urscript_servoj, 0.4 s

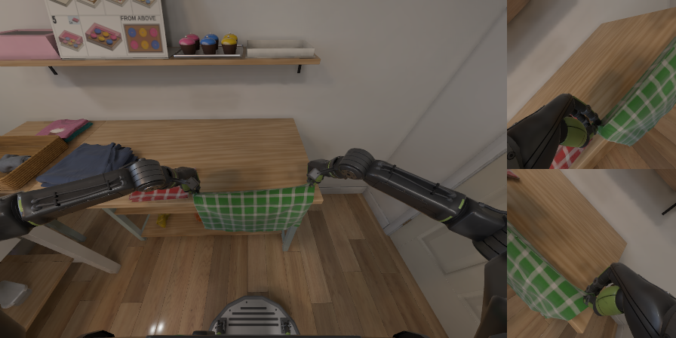R joints 59 56 -67 109 50 -61 38, 513 -221 930, 0 -1 -100, 96 28 0, 0, tips 17 42 124, 22 51 126, 8 48 125, -12 47 122, -27 49 109. L joints 71 62 -86 118 46 -59 55, 475 221 929, 0 0 -100, -98 20 0, 0, tips 16 -47 122, 27 -54 126, 4 -52 125, -12 -47 122, -27 -49 109. Torso joints 459. Base. Head 0 46. Camera 104 0 1429, 70 0 -72, 0 -100 0
servoj([1.0221, 0.9768, -1.1733, 1.9001, 0.8770, -1.0731, 0.6662]) # right
rq_move(255) # right
set_thumb([0.017, 0.042, 0.124]) # right
set_index([0.022, 0.051, 0.126]) # right
set_middle([0.008, 0.048, 0.125]) # right
set_ring([-0.012, 0.047, 0.122]) # right
set_little([-0.027, 0.049, 0.109]) # right
servoj([1.2402, 1.0764, -1.4950, 2.0631, 0.8077, -1.0361, 0.9624]) # left
rq_move(255) # left
set_thumb([0.016, -0.047, 0.122]) # left
set_index([0.027, -0.054, 0.126]) # left
set_middle([0.004, -0.052, 0.125]) # left
set_ring([-0.012, -0.047, 0.122]) # left
set_little([-0.027, -0.049, 0.109]) # left
set_torso([0.459])
set_base([0.000, 0.000, 0.0000])
set_head([0.0012, 0.7991])

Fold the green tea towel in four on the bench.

servoj([1.0555, 0.9092, -1.1788, 1.7711, 0.9021, -1.0496, 0.5995]) # right
set_thumb([0.019, 0.074, 0.106]) # right
set_index([0.018, 0.030, 0.116]) # right
set_middle([0.005, 0.038, 0.121]) # right
servoj([1.2525, 1.0159, -1.4832, 1.9416, 0.8506, -1.0092, 0.8961]) # left
set_thumb([0.019, -0.071, 0.108]) # left
set_index([0.020, -0.036, 0.118]) # left
set_middle([0.005, -0.045, 0.121]) # left
set_base([0.000, 0.000, 0.0001])
